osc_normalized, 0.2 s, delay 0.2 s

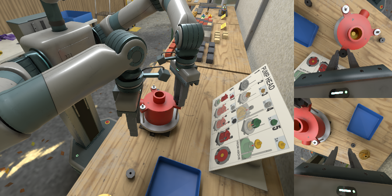R 572 -204 198, 0 0 -100, 36 -93 0, 42. L 653 9 170, 1 0 -100, -72 69 -1, 32. Base. Camera 753 -444 586, -36 65 -67, 88 47 -2

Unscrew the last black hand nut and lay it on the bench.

[0.002, -0.002, -0.001, 0.000, 0.000, 0.000, 0.34, 0.001, -0.001, 0.000, -0.001, 0.003, -0.406, 0.29, 0.000, -0.001, -0.001]
